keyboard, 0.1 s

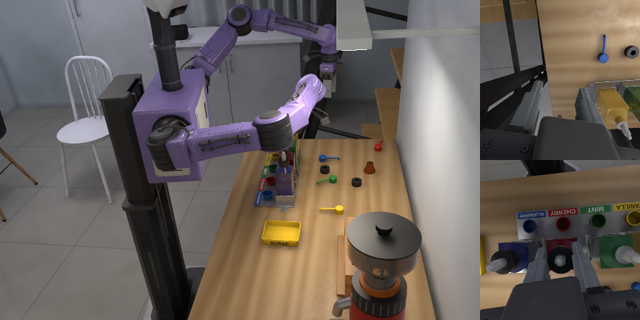R 81 729 1315, -42 91 3, 8 0 100, 33. L 277 673 1587, 0 100 0, -44 0 -90, 46. Base. Camera 905, -5 51 86, 100 10 0

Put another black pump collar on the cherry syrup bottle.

R> f2 x10
